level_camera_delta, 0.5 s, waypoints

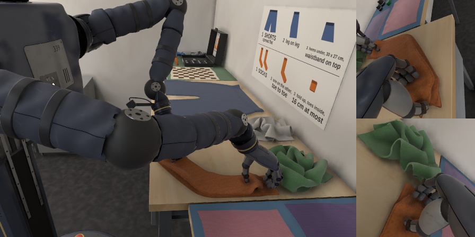R 252 463 545, 0 100 0, 100 0 5, 44, tips 15 19 124, 21 77 125, 4 79 125, -13 75 122, -27 78 109. L -15 463 662, 0 100 0, -61 0 79, 50, tips 15 -14 125, 21 -79 125, 4 -79 125, -12 -79 121, -28 -81 109. Base. Camera 624, 2 45 89, 100 -4 0

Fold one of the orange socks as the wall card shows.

R506498500500500500496t500502500i500497500m500498500r500496500l500495500 L497498504500500500499t500500500i500501500m500500500r500500500l500501500 B500500500
